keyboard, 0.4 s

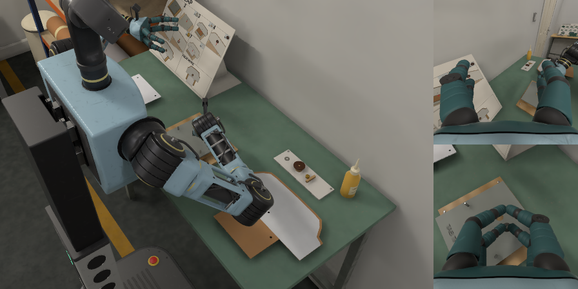R -43 1077 1097, -4 71 70, 100 0 6, 0, tips 19 -6 131, 19 7 130, -19 11 130, -19 -7 130. L -171 864 1335, 95 7 -29, -30 4 -95, 112, tips 19 66 131, 19 -66 131, -19 -66 131, -19 66 131. Base. Camera 2004, 0 73 69, 100 0 0

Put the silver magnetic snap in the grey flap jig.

R> a4 f5 w3
